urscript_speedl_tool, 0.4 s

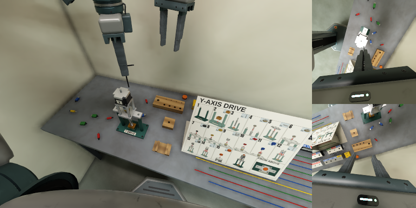R 56 210 491, 0 100 -1, -73 0 69, 60. L -108 236 345, 0 100 0, -21 0 98, 3. Base. Head 9 50. Camera 1397, 0 77 64, 100 0 0

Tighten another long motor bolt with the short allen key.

speedl(in_tool([-0.001, 0.000, 0.000, 0.00, 0.00, 0.00]), a=5) # right
rq_move(135) # right
speedl(in_tool([0.001, 0.000, 0.080, 0.00, 0.00, 0.00]), a=5) # left
rq_move(254) # left
set_base([0.000, 0.000, 0.000])
set_head([0.00, 0.00])
